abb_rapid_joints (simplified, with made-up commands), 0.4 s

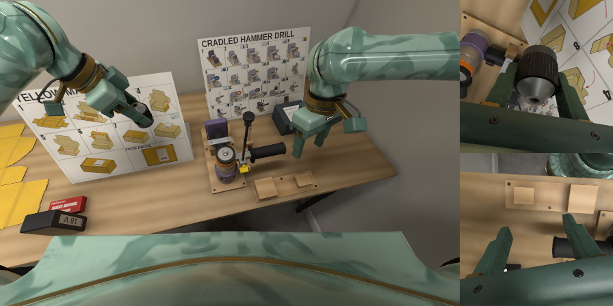R joints 105 46 -106 121 136 -107 79, 347 -205 191, -21 -11 -97, -47 88 0, 65. L joints 57 56 -40 122 121 -114 32, 423 221 239, 18 -33 -93, 88 48 0, 46. Torso joints 392. Base. Camera 116 0 553, 51 -1 -86, -1 -100 0
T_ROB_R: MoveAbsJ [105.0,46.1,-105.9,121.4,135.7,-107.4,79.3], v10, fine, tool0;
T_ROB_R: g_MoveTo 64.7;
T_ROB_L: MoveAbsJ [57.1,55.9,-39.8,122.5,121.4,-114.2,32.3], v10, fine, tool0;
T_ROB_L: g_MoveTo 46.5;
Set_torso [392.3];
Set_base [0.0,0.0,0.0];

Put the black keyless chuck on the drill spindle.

T_ROB_R: MoveAbsJ [105.0,46.2,-105.9,121.5,135.7,-107.4,79.2], v10, fine, tool0;
T_ROB_L: MoveAbsJ [63.8,44.1,-50.1,129.4,117.0,-116.6,51.5], v300, fine, tool0;
T_ROB_L: g_MoveTo 36.5;
Set_base [-0.1,0.1,0.0];
